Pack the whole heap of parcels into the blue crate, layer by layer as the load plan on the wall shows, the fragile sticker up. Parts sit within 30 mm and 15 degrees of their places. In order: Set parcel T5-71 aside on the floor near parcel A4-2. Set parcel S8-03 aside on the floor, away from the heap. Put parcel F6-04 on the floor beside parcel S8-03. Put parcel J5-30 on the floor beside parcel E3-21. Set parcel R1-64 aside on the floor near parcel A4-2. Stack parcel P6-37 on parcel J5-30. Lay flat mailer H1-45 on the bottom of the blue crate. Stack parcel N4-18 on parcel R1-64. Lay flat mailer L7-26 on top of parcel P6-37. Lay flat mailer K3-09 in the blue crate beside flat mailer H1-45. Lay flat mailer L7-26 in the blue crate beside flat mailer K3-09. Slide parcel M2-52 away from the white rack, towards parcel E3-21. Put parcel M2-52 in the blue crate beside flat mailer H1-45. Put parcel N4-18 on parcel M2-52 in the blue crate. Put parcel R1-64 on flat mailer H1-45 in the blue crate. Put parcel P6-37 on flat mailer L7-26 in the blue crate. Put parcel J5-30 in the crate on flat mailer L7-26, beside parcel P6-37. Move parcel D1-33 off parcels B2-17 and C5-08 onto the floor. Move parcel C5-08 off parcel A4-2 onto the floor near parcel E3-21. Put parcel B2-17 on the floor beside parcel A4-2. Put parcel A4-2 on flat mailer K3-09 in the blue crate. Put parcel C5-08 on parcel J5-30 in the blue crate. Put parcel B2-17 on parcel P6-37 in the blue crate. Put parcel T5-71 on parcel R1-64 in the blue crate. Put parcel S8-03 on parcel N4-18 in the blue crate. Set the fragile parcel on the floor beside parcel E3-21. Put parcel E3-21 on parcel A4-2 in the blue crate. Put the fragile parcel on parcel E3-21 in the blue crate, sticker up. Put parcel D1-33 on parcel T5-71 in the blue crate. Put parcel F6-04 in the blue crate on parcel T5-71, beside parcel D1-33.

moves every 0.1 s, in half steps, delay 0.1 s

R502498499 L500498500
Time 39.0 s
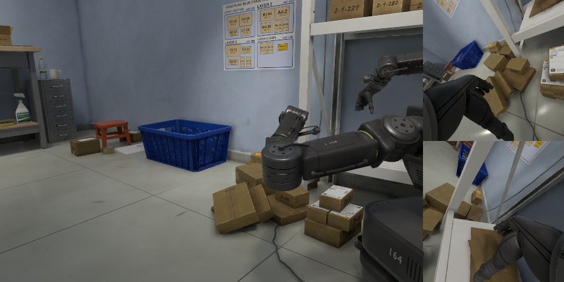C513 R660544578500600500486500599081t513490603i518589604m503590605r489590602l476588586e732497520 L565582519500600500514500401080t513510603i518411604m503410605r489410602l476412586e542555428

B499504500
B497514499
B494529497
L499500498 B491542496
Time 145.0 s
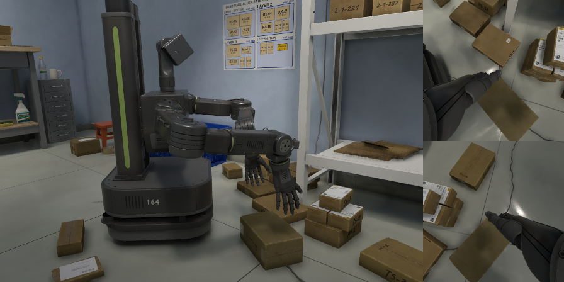C513 R558597501492568573536570438031t558574573i527613588m505622593r482615589l461596578e484542452 L548597534533568435504430429031t558426573i528386588m505378593r482385589l460404578e534546618

R498380501e500472500 L497378499e491380499
R501392502e505458503 L497394499e485390499
R498398507e505442503 L499398503e479392501
R496396514e502426506 L499396509499502498500e471386508
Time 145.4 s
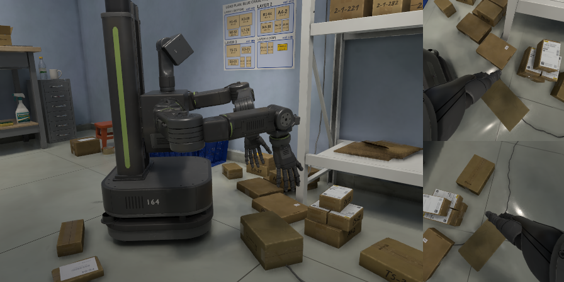C513 R558579501491568573536570439031t558574573i527613588m505622593r482615589l461596578e484538452 L548579534533568435504430429031t558426573i528386588m505378593r482385589l460404578e534526618

R491400528501504497500e498424507 L499400522499504498500e469390521
R481414555503508495500e496440508 L496416544500508494500e468400544
R469436584502514493500e500456506 L492438570501514491500e468410568
R460456615503518491500e510466509 L491458592501518489500e464416588
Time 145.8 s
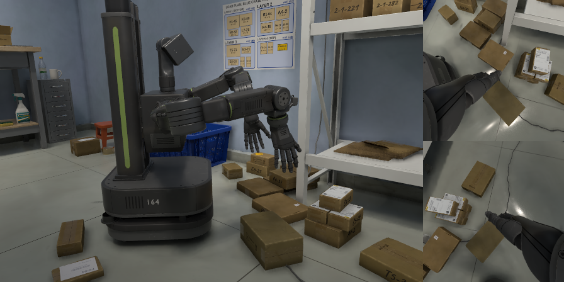C513 R557565506494568573536570438031t558574573i527613588m505622593r482615589l461596578e484527453 L548564538532568434501430429031t558426573i528386588m505378593r482385589l460404578e529509621

R455470631504520488500e520466514 L488472603503520489500e467434602
R455478642504520486500e533458523 L486480610503522489500e469456609
R454484646504522486500e546448531 L485484613502522487500
R455484648504522486500e560434547 L483484613502522487500
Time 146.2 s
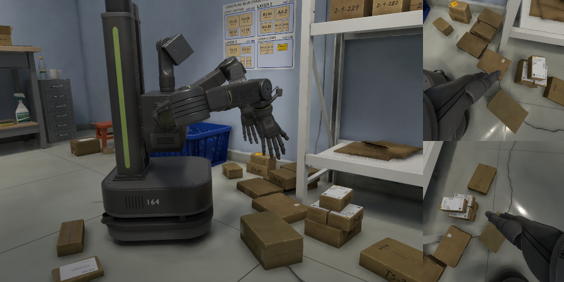C513 R551560526506567574533569435031t558574573i527613588m505622593r482615589l461596578e486521455 L546560553529566431489431429031t558426573i528386588m505378593r482385589l460404578e524498635

R454484651504522486500e572422562 L483486613502522487500
R456484652504520486500e581412583 L483486613502522487500
R458486651504520486500e586406604 L481486612500522487500
R459486649504520488500e583404622 L480486610500522487500
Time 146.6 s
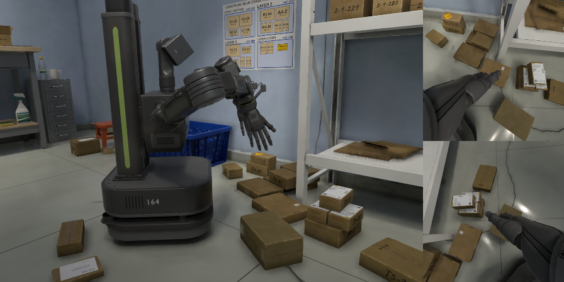C513 R545558548520565573530567432031t558574573i527613588m505622593r482615589l461596578e496510463 L544557571526564428475432431031t558426573i528386588m505378593r482385589l460404578e519497654

R464488637503518489500 L481488599501520489500
R469490609503514491500 L484492579499514492500
R478492579502510493500 L489494554500510494500
L493496530
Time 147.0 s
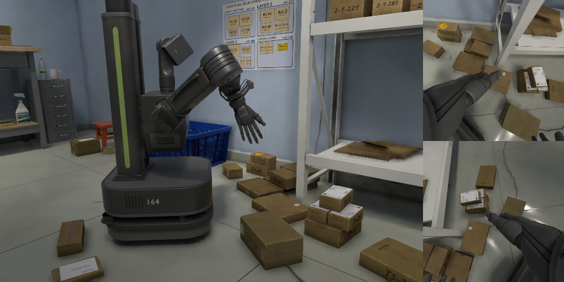C513 R540556568531563571528565430031t558574573i527613588m505622593r482615589l461596578e508496482 L541556585522563425465434434031t558426573i528386588m505378593r482385589l460404578e511500673

R493496523
R497498509502500499500
hold
hold
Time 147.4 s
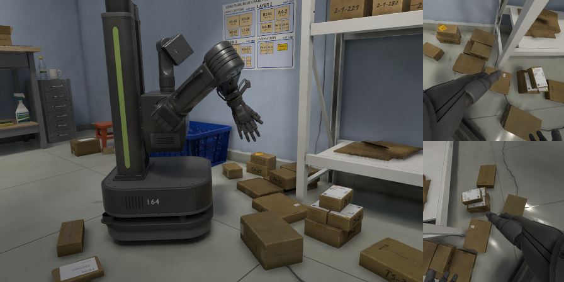C513 R539555572533562571527566430031t558574573i527613588m505622593r482615589l461596578e511493488 L541555588522562425463434435031t558426573i528386588m505378593r482385589l460404578e508502677

hold
B501501502
B504505510
B508512524
B513520540
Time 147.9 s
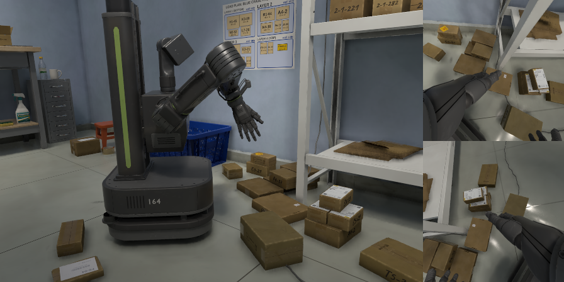C513 R540555575531562572529566430031t558574573i527613588m505622593r482615589l461596578e512493489 L541555591523563426464434434031t558426573i528386588m505378593r482385589l460404578e508502678

B516528554
B519533564
B522536571
B523538575
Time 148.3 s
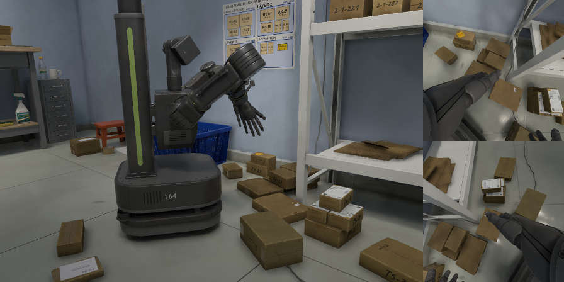C513 R546555603519562576539566436031t558574573i527613588m505622593r482615589l461596578e530493511 L544555619535563430475434429031t558426573i528386588m505378593r482385589l460404578e498502698

B523539576
B522538573
B520534567
B518530558
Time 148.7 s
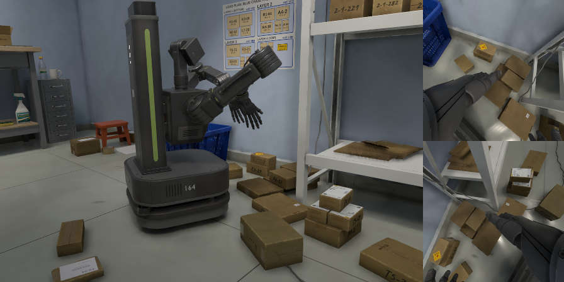C513 R546555642503562578552566446031t558574573i527613588m505622593r482615589l461596578e551493548 L542556657549562439491434425031t558426573i528386588m505378593r482385589l460404578e480502723

B515524547
B511517534
B506509519
hold
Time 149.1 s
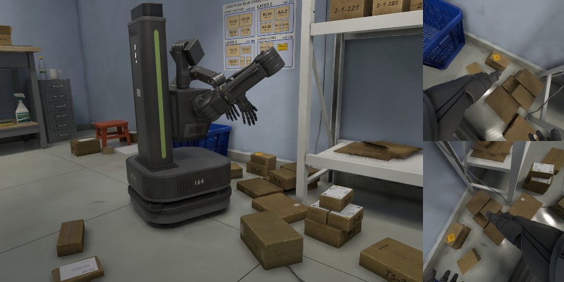C513 R543555664493563578559566453031t558574573i527613588m505622593r482615589l461596578e560493575 L536556678556562446500434425031t558426573i528386588m505378593r482385589l460404578e464502738

hold
hold
hold
hold
R511500496 L511498496
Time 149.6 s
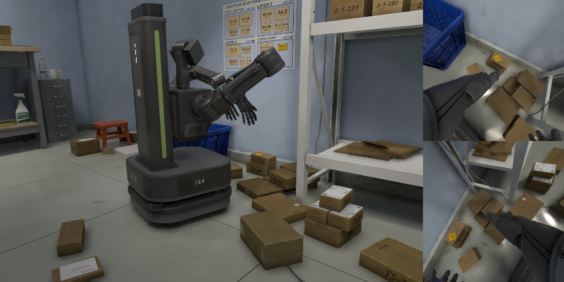C513 R543555664492562578559566453031t558574573i527613588m505622593r482615589l461596578e560493577 L536555678556562446501434425031t558426573i528386588m505378593r482385589l460404578e463502739

R529500492 L527498493
R561500486 L559500487
R590500478500498500500 L588500479
R613500473 L613500473
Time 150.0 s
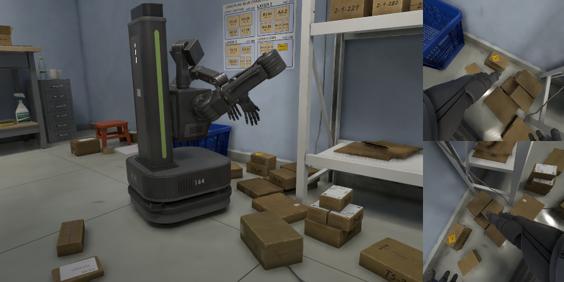C513 R548555663492562578559566453031t558574573i527613588m505622593r482615589l461596578e561495574 L541555677556563446501434425031t558426573i528386588m505378593r482385589l460404578e466501738

R628500467 L626498468
R637500467e507548434 L635498467499498498500e604504438
R638500466e504542444 L638498466
R640500465 L638500466
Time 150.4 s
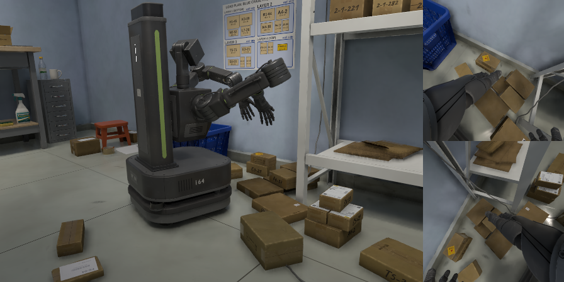C513 R567555658491562578559566454031t558574573i527613588m505622593r482615589l461596578e564503563 L560555673556563446501434425031t558426573i528386588m505378593r482385589l460404578e481502731

R640500464 L638500466
R636498465 L635500467
R626498468 L627500470
R603498474 L602498476
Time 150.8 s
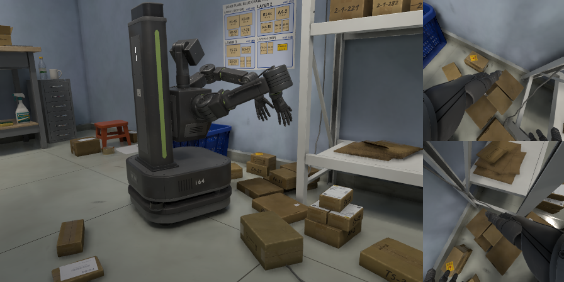C513 R589556653491562578559566454031t558574573i527613588m505622593r482615589l461596578e564509557 L581556667556563446501434425031t558426573i528386588m505378593r482385589l460404578e496505719

R574498481 L574498481
R543498490 L543498490
R521498495
hold
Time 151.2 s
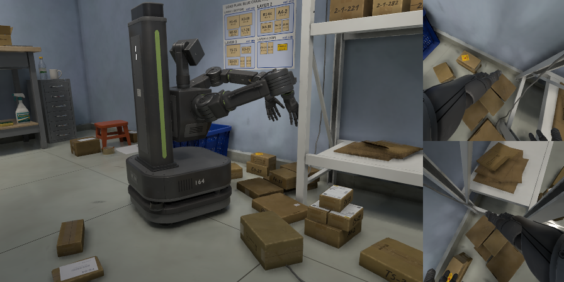C513 R600556650491562578559566454031t558574573i527613588m505622593r482615589l461596578e565512556 L593556664556563446501434425031t558426573i528386588m505378593r482385589l460404578e505509710

hold
L500498500
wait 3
R497498503 L498498501
L496498501
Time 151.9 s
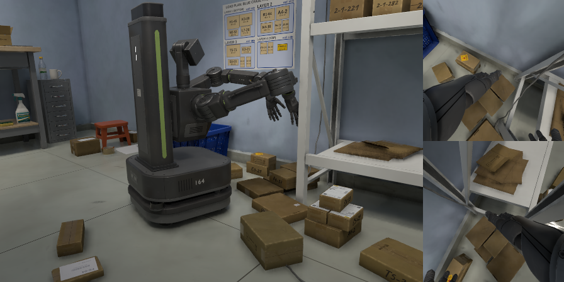C513 R601556650492562578559566454031t558574573i527613588m505622593r482615589l461596578e565512556 L594556664557562446501434425031t558426573i528386588m505378593r482385589l460404578e505509710

R497498503
hold
hold
hold
R498514501 L499516503
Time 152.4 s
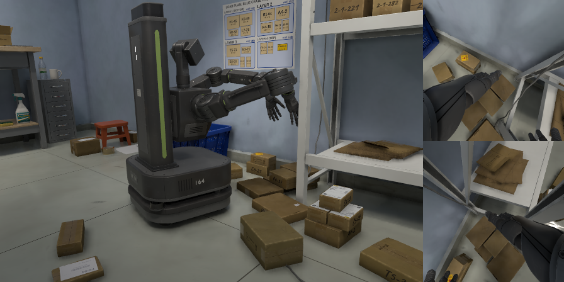C513 R601556650492562578559566454031t558574573i527613588m505622593r482615589l461596578e565512556 L593556664557562446501434425031t558426573i528386588m505378593r482385589l460404578e505509710

R498532501500498500500 L499534503500498500500
R498556501e504512501 L499558503
R500574500 L498574501
R499592498 L498592501
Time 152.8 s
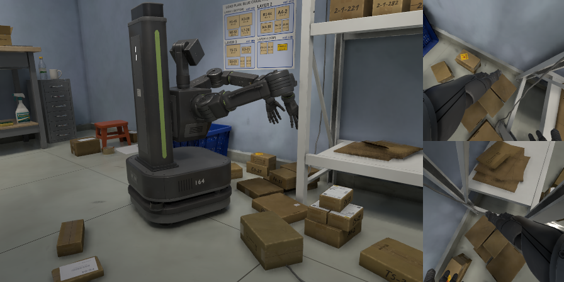C513 R601561650491562578559566454031t558574573i527613588m505622593r482615589l461596578e566513556 L594561665557562447501434425031t558426573i528386588m505378593r482385589l460404578e506510710

R497606499 L498606501
R497614499 L498614501
R497618499 L497618499e520554496
R497618499e517554513 L497620499e522554490
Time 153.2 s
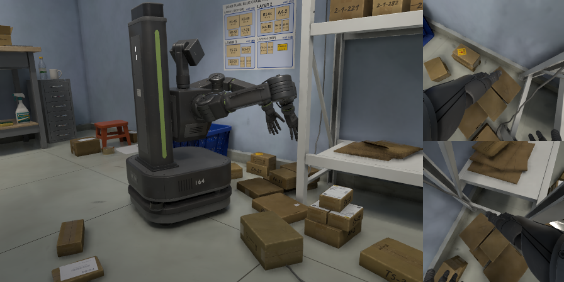C513 R601577650491562578559566454031t558574573i527613588m505622593r482615589l461596578e567518557 L594577665557562447502434425031t558426573i528386588m505378593r482385589l460404578e508517711

R497620499e518558517 L497620499
R498620501 L498620501
R498620501 L498620501
R497618499 L498618501
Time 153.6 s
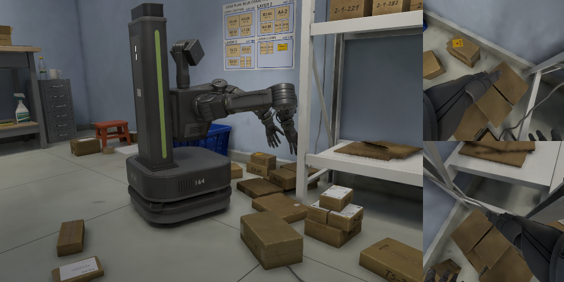C513 R601596650491562578559566454031t558574573i527613588m505622593r482615589l461596578e570526559 L594596665557562447501434425031t558426573i528386588m505378593r482385589l460404578e511526710

R497618499e511538520 L498618501e513586487
R497616499e513554532 L498616501e510594486
R499614498 L498614501e503604489
R498606501e506572523 L498606501e496600489
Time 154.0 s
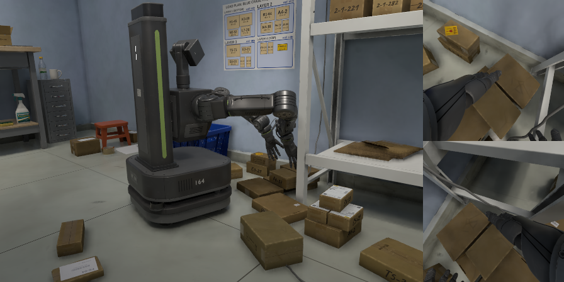C513 R601614650491562578560566454031t558574573i527613588m505622593r482615589l461596578e572534564 L594614665557562447501434425031t558426573i528386588m505378593r482385589l460404578e513538708

R499596498e503572520 L498598501e493598485
R498584501e499562517 L498584501e489590487
R499568498r500499501 L498570501e485580488
R499550498 L498550501i500501501m500501501r500501501l500499499e488562489
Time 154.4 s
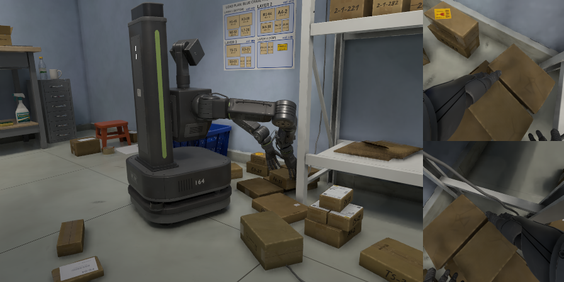C513 R601629650491562578559566454031t558574573i527613588m505622593r482615589l461596578e573544567 L594629665557562446501434425031t558426573i528386588m505378593r482385589l460404578e512553706

R498532501i500496504m500498502r500497503l500499501 L500532500i499502502m500502502r501502502l500500499e490546491
R496516506m500495504r500496503l501497502 L501516496i499504504m500505504r501504504l501501501e495530491
R495506510i499493505r500495504 L503508491t499499500i499505504m500506504r501505504l501503502e498526488
R494500513i499494504m500496503r501495504l501497502 L506502485500500500500i499506504m500508506r501507504l502505504e499522485
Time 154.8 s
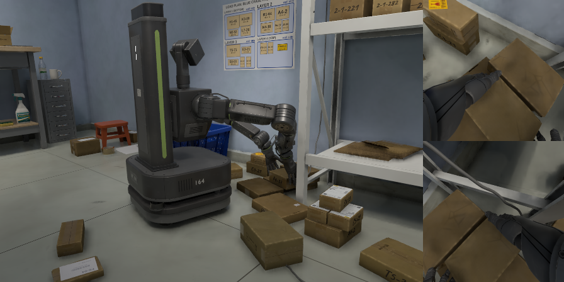C513 R600635651491562578559566454028t558574573i527610592m505619596r482611592l461594579e573548569 L594635664557562447502434425028t558426573i527389591m505382596r482388592l461404578e510561705

R494498513i499500500r500499501 L506500487i499507504m500510506r501507504l501506504e499520485
R495498510i500499501r500499500 Li499508505m500511506r501509505l502507505
R494498508t499500500i500495503m500497502r500497502l500498502 Li499508505m500508504r501509506l502506504
Ri500491506m500494504r501493504l501495504 Lt501501500i500502501m500501500r500501501l500502502
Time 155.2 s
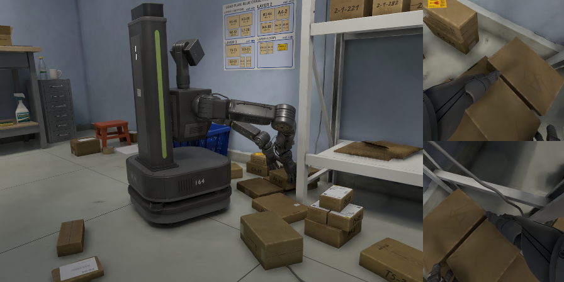C513 R600635652491563577560565453027t558574573i526610591m505617597r482610593l462594579e573549570 L594635663557563447502435424020t557425573i526395595m505389601r483395596l462410582e510564703

Rt499501500i500489507m500492505r501491506l501493505 L501496491m500499499
Rt497502499
Ri499491505m500491505r501491505l501495503 Lm500501501l501503502
Rt499501499i499493504r501493504 Li500504503m500502502r501503502l501504502
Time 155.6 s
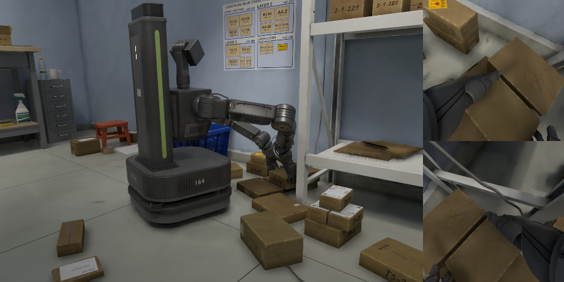C513 R600635652492563577560565453021t556575572i527606594m505612600r483606596l462590582e573549570 L594635663557564448503435424024t558426573i526392593m505386598r483392594l462408581e510564703

Rt498502499i499493504r501494503 Li500505503m500503503r501504502
Rt503498501i499500500m500501499r500501500l500499500 Li500506504m500504503r501505503l501506503
R494488508 L504488492i500507504r501506503l501507504e499508498
R494474508 L504474492i500507504m500505503l501507504e496506506
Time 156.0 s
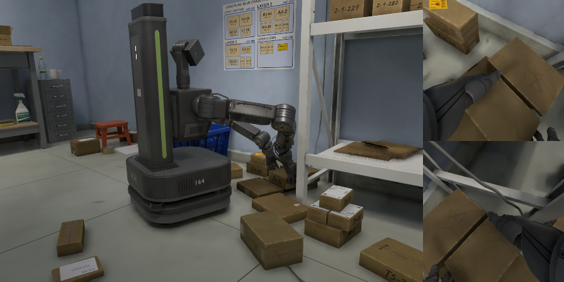C513 R600635652492563577560565453021t556576572i526606594m505613600r483607595l462590582e573549570 L594635663557564448503435424024t558426573i526393593m505386600r483393595l462409581e510564703

R496450508i500496502r501497501l501497502 L502450493i500507504r501505503e496498514
R496426508i500495503m500497502l501496503 L502426493l501506503
R493408511i500494504r501495502l501495504 L501408496l501506503
R489400516i500494504m500496503l501494504 L496400499i500506504r501504502
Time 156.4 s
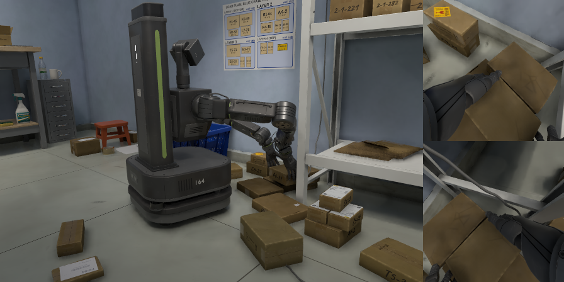C513 R600628652492563577560565453024t557574573i526608592m505614599r483608594l462592581e573546569 L594628664557564448503435424022t558426573i526395595m505388601r483395596l462411583e509563705

R471414533504500501500i500493505m500496503r501495503 L480414515497502497500l501505503
R452438552504502501500i500492505m500495503r501495503l501493504 L461438534497504499500
R431464572r501495504l502493504e510490549 L443464555497506499500
R417482587504504501500i499492505m500495503r501495504 L427480571
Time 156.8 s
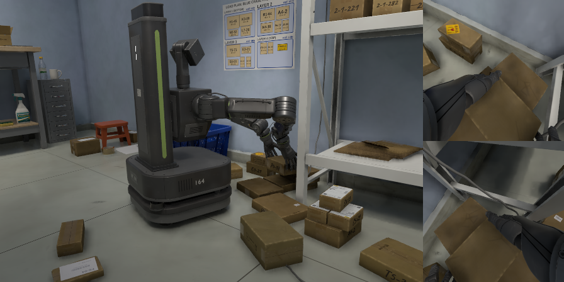C513 R596616655493564577560565452023t557574573i527607594m505613600r483606595l462591582e573540567 L590616668557564448502436423022t558426573i526395595m505389601r483395596l462411583e508557713

R407492599504504501500i499492505r501495503l502493504 L417490581495508497500m500503501r500504503
R402496603504506501500r501495503 L412494584495508497500l501506504
R400496603i499492504m500496502 L411496587495508497500i499507503
R400496603505506503500i499492504e498518613 L411498587496508499500
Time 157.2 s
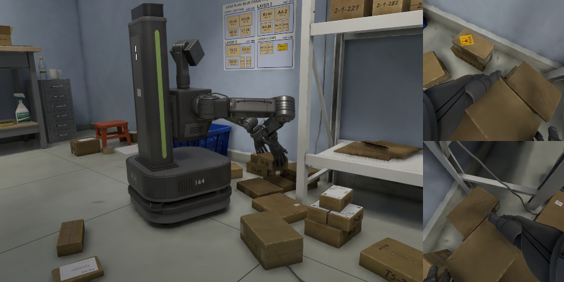C513 R584615669495564577558564450022t557574573i526605595m505612601r483605596l463589583e575540578 L578615681555564446499436423022t558426573i526395595m505389600r483395596l462411583e497554727

R398496606505506503500i499492504r501495502l501493504 L411498587496508499500r501504502
R398496606505506503500 L412498584496508499500
R398496606505506503500 L412498584495508497500i500507504m500502501e392480562
R398496604r500496502 L412496584495508497500
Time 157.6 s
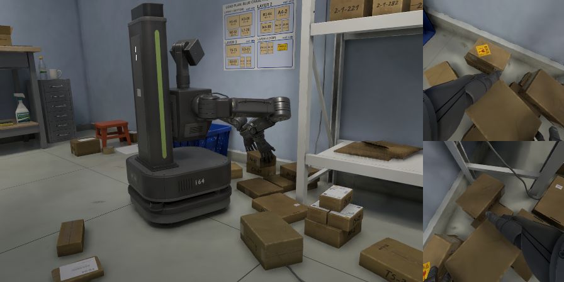C513 R569615683498564577557564448021t557574573i526604595m505611601r483604596l462589583e575543594 L564615696553564444497436423022t558426573i526395594m505389600r483395596l462411583e481552740

R398498606505506503500 L410496585495508497500l502507503
R398496606e454522619 L410498585496508499500m500502502
R398498606504506501500m500498502e445518620 L410498585
R400496603504506501500 L412498584496506499500i500508505
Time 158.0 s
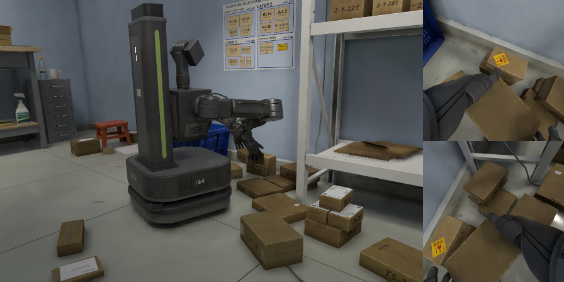C513 R555615698500564577555564447021t557574573i526604595m505611601r483604596l462589583e570546612 L550615711551564442494436424022t558426573i526395594m505388600r483395596l463411583e464549748

R400498603504506501500r501497503l502493503 L412498584495508497500
R400496603505506503500m500498501e424542599 L412498584495508497500m500503502
R405496600e421560586 L417498579i499509505
R412496591507504502500e421564573 L423498572497506499500
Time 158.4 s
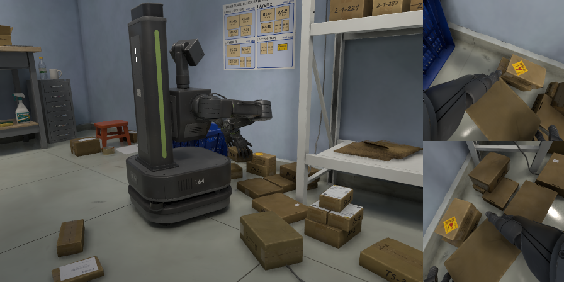C513 R541615712503564577553564444021t557574573i526605595m504611601r483605596l462589583e560549629 L537615725549564440492435424022t558426573i527395595m505388600r483395596l463411583e446547751

R429506572507504502500r501496502e431554557 L442506553
R450518553i499492504m501497501 L460518532496504499500i499510505
R469522534 L479522513m500503501l501507504
Rl502493504 Lr501504503
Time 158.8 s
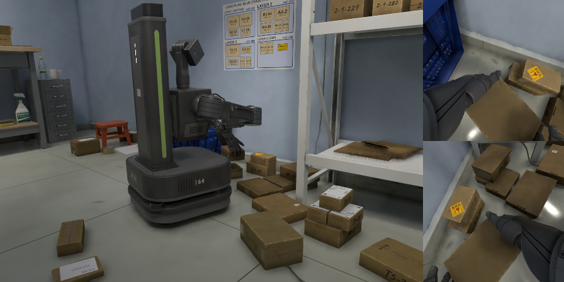C513 R532617722504564577552564444021t557574573i526605595m505611601r483605596l462589583e550557638 L527617735548564440490436424022t558426573i526395595m505388601r483395596l463411583e435545750

Rr501496502 Lm500503501
Rm500498501
R496498508504500501500i499492505
Rr501496502
Li499510504r500505502
hold
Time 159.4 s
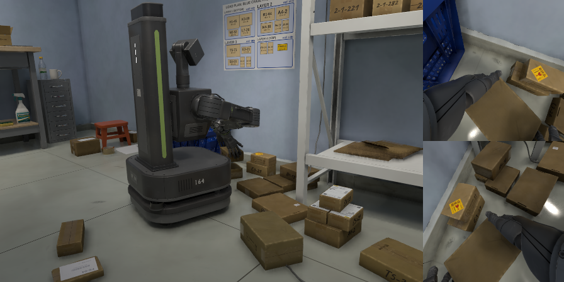C513 R530618723505564577552564443021t557574573i526605595m505611600r483605596l463589583e548559640 L526618736547564439490435424021t558426573i526396595m505389600r483395596l463412583e434545750

R496512508i499491504e493520498 L506514485l501506503
R497532505m500499501l502493505e489540493 L507534483i499509505r501504502
R499548504e485550492 L507550483
R497550505505500503500e482554491 L507552483497502497500r501503502
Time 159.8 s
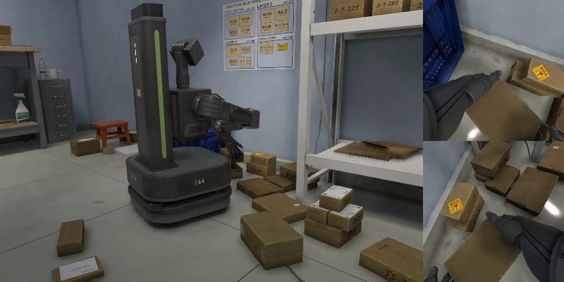C513 R531621723505564577552564443021t557574573i526605595m505611600r483605596l462589583e548561639 L527621736547564439490436424021t558426573i526396595m505389600r483396596l462412583e434546750

R498544507l502492504e480550492 L504546486m500502502
R496536508i499491505l502493504e481544494 L504538486
R496526508e484534495 L504526486m500502502l501506503
Rl502492504 L504516486
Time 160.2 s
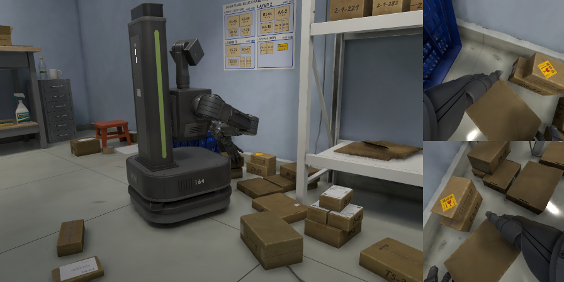C513 R531628723505564577551564443021t557574573i526604595m505612600r483605596l462589583e545568638 L527628736547564439489436424021t558426573i526395595m505389601r483395596l462412583e437549750

Lm500502501
Rl502492503
Rr501497502
hold
Ri499493504m500501500r500498501l502494503 Li499508505m500500499r500501501l501504502
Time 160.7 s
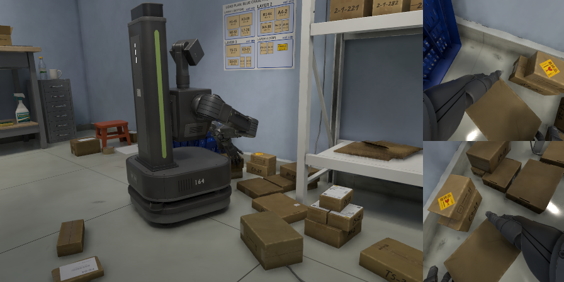C513 R531629722505564577552564443021t557574573i526604595m505611600r483605596l463588583e545570637 L527630736547564439489436424021t558426573i526395595m505388601r483395596l462412583e438549750

Ri500496503m500503498r500501499l501496502 L504498488i500505504m500497498r500499499l500502501
R498498507i500494504m500502499r501500500l501495503 L504498492i500507504m500498499r499500500l500503502
R499498503i500499501m500506496r500505497l500499501 L501498497i500502501m500494496r499495497l499499500
R500498500i500496502m500501499r500502499l501497502 L500498500496500499500i500505503m500498499r500498499l500501501
R501498497i501502498m500506495r499507495l499502499 L499498503i501498499m500494495r500493495l499497498
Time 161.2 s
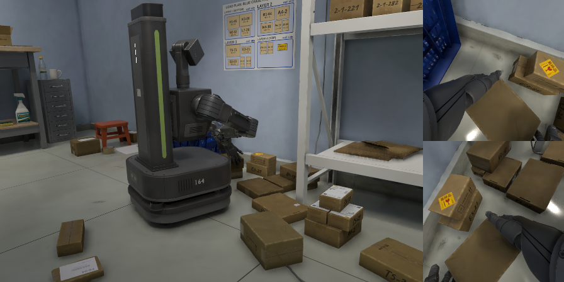C513 R531629723505563577551565444024t557574573i526606594m505615598r483607595l462590582e544571637 L527630736547564439489436424024t558426573i526393594m505385598r482392594l462409582e438549750

Ri501500500m500500499r499501499l500500501 L497496505i501501501m500499499r500498498l499499499
R501494497i501505496m500505496r499505496l499504497 L497494505i502497497m500496497r500496496l498496496
R501488496i501505496l499504496 L497488505i501496496l499497497
R501470497i500505496l499505496 L499470503i500495495
